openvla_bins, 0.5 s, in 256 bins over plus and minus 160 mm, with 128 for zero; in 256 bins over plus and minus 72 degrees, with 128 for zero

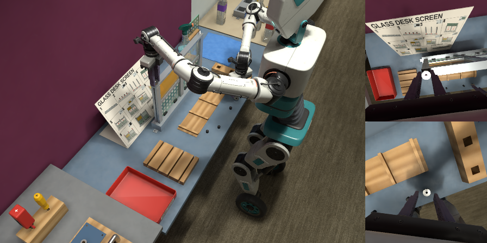R 314 -163 1863, 0 64 77, 86 -39 32, 50. L -130 -191 1521, 1 64 77, 49 -68 55, 29. Base. Camera 2108, -1 -64 -77

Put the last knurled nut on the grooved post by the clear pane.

130 145 149 128 128 127 99 128 128 128 128 128 128 1 128 128 128
